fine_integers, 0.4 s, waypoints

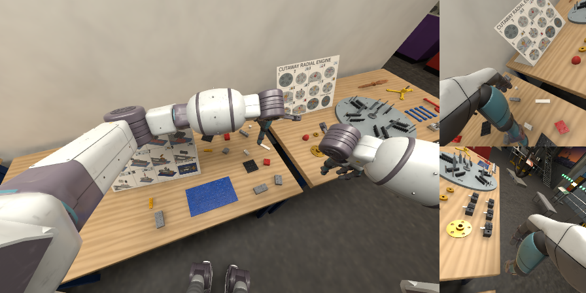R 490 -423 146, 0 0 -100, 1 -100 0, 43, tips 21 26 153, 30 89 154, 6 90 154. L 654 -115 189, -4 3 -100, -100 1 4, 119, tips 22 14 152, 30 -130 154, 6 -130 154. Base. Camera 149 8 734, 58 7 -81, 12 -99 0
48959,-42343,14634,31394,85,-41,4300,2144,2631,15334,2969,8949,15443,592,8993,15435,65418,-11548,18903,22087,-22249,-742,11900,2155,1361,15192,2991,-12964,15358,581,-13015,15447,0,0,0

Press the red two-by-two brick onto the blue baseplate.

48957,-42325,14660,31403,87,-29,4297,2157,2592,15340,2966,8952,15379,594,8925,15448,59237,-19278,12071,21472,-22948,-50,11900,2155,1362,15192,2990,-12959,15360,581,-13011,15448,15,-1,0
